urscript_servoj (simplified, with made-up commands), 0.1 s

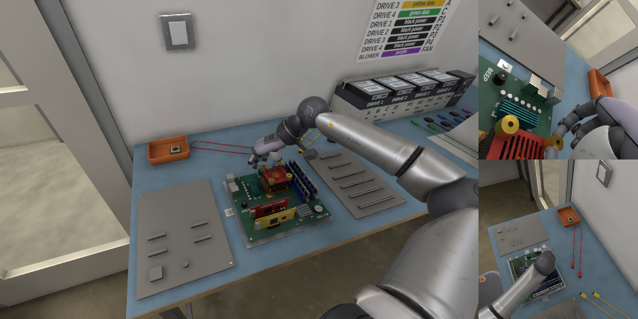R joints 154 82 33 99 122 67 137, 455 -313 58, 0 -1 -100, 61 79 0, 4, tips 15 27 90, 16 49 92, 6 38 53, -8 36 47. Torso joints 650. Base. Head -30 42. Camera 123 -45 474, 64 -37 -67, -50 -87 0
servoj([2.6832, 1.4262, 0.5700, 1.7251, 2.1359, 1.1644, 2.3857])
rq_move(243)
set_thumb([0.015, 0.027, 0.090])
set_index([0.016, 0.049, 0.092])
set_middle([0.006, 0.038, 0.053])
set_ring([-0.008, 0.036, 0.047])
set_torso([0.650])
set_base([0.000, 0.000, 0.0000])
set_head([-0.5248, 0.7324])

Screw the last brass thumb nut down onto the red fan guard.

servoj([2.6800, 1.4239, 0.5721, 1.7176, 2.1491, 1.1733, 2.3623])
rq_move(255)
set_thumb([0.015, 0.030, 0.089])
set_index([0.016, 0.046, 0.091])
set_base([0.000, 0.000, 0.0001])
set_head([-0.5269, 0.7324])
